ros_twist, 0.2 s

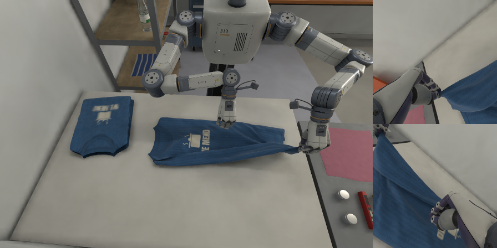R 476 -5 911, 0 0 -100, 100 0 0, 0, tips 15 44 123, 22 51 126, 4 49 125, -12 51 122, -28 53 109. L 595 280 943, 0 0 -100, -100 0 0, 0, tips 15 -42 125, 22 -52 126, 5 -48 127, -12 -47 122, -28 -49 109. Base. Camera 950 -146 1641, -54 -6 -84, -8 100 -2

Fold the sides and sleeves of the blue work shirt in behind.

right_twist: {linear: {x: -0.079, y: 0.158, z: -0.073}, angular: {x: 0.00, y: 0.00, z: 0.00}}
right_gripper: {position: 0.000}
right_thumb: {thumb_x: -0.004, thumb_y: -0.038, thumb_z: 0.015}
right_index: {index_x: 0.001, index_y: 0.016, index_z: 0.007}
right_middle: {middle_x: -0.004, middle_y: 0.006, middle_z: 0.006}
right_ring: {ring_x: 0.000, ring_y: 0.000, ring_z: 0.000}
right_little: {little_x: 0.000, little_y: 0.000, little_z: 0.000}
left_twist: {linear: {x: 0.000, y: 0.000, z: 0.000}, angular: {x: 0.00, y: 0.00, z: 0.00}}
left_gripper: {position: 0.000}
left_thumb: {thumb_x: 0.000, thumb_y: 0.000, thumb_z: 0.000}
left_index: {index_x: 0.000, index_y: 0.000, index_z: 0.000}
left_middle: {middle_x: 0.000, middle_y: 0.000, middle_z: 0.000}
left_ring: {ring_x: 0.000, ring_y: 0.000, ring_z: 0.000}
left_little: {little_x: 0.000, little_y: 0.000, little_z: 0.000}
cmd_vel: {linear: {x: 0.000, y: 0.000}, angular: {z: 0.00}}
